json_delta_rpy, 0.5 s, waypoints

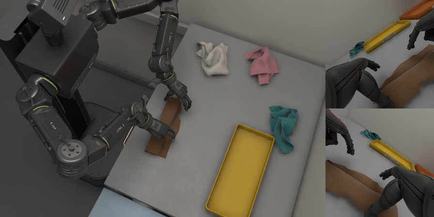R 493 -48 904, 0 19 -98, 100 0 0, 81, tips 13 -11 103, 20 89 104, 5 89 105, -8 34 56, -18 33 50. L 497 88 909, -1 -19 -98, -100 1 0, 81, tips 12 10 103, 20 -89 104, 5 -90 105, -9 -34 55, -18 -33 50. Base. Camera 739 -562 2172, -20 42 -88, 91 41 -1

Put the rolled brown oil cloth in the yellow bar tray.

{"right": {"position": {"x": 1.8, "y": -8.3, "z": 0.6}, "rotation": {"roll": 1.2, "pitch": -0.1, "yaw": 0.0}, "thumb": {"thumb_x": 0.1, "thumb_y": 0.3, "thumb_z": -0.3}, "index": {"index_x": -0.1, "index_y": -0.7, "index_z": 0.0}, "middle": {"middle_x": 0.0, "middle_y": 0.2, "middle_z": 0.0}, "ring": {"ring_x": -0.1, "ring_y": 0.1, "ring_z": -0.7}, "little": {"little_x": -0.7, "little_y": 0.1, "little_z": -0.6}}, "left": {"position": {"x": -2.0, "y": -20.8, "z": -4.5}, "rotation": {"roll": -1.0, "pitch": 0.1, "yaw": 0.5}, "thumb": {"thumb_x": 0.0, "thumb_y": -0.4, "thumb_z": 0.6}, "index": {"index_x": -0.1, "index_y": 0.2, "index_z": 0.6}, "middle": {"middle_x": -0.1, "middle_y": 0.1, "middle_z": -0.1}, "ring": {"ring_x": -0.1, "ring_y": -0.7, "ring_z": 0.0}, "little": {"little_x": 0.7, "little_y": 0.1, "little_z": -0.3}}, "base": {"forward": -0.1, "left": 0.0, "turn_left": 0.0}}
